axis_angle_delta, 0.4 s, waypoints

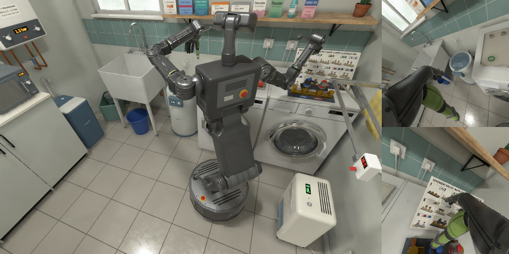R 180 -771 1125, 17 -11 -98, 45 -87 18, 96, tips 15 -12 123, 24 105 124, 6 106 125, -10 40 66, -22 39 59. L 463 -17 1202, 0 0 -100, -100 0 0, 96, tips 15 12 123, 21 -106 124, 4 -106 125, -13 -107 122, -28 -104 102. Base. Camera -701 470 1700, 69 -25 -68, -39 -92 -5

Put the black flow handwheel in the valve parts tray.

right position: -7.0 -0.4 -7.0; rotation: 0.60 0.74 -0.31 13.0; thumb: 0.0 0.0 0.0; index: -0.1 0.0 0.0; ring: 0.0 0.0 0.0; little: 0.0 0.0 0.0
left position: 0.0 0.0 0.0
base: 0.0 0.0 0.0
